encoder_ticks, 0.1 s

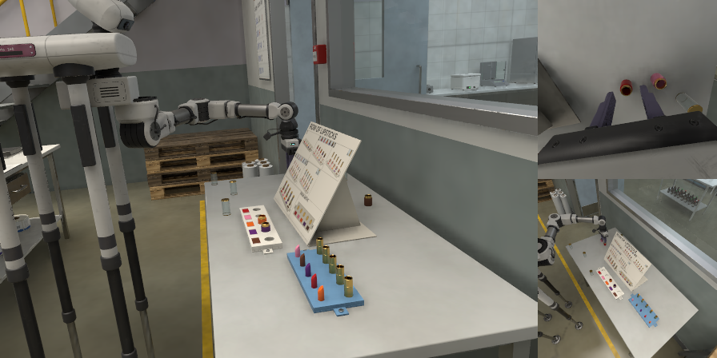R joints -63 94 93 94 86 87 150, 760 152 67, -1 0 -100, 0 100 0, 44. Torso joints 652. Base. Camera 436 -1405 459, 14 95 -26, 98 -17 -7
1329,3120,3104,3116,3024,3039,3750,44,652,0,0,2048

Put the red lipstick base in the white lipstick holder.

1330,3115,3110,3114,3028,3034,3752,44,652,0,0,2048
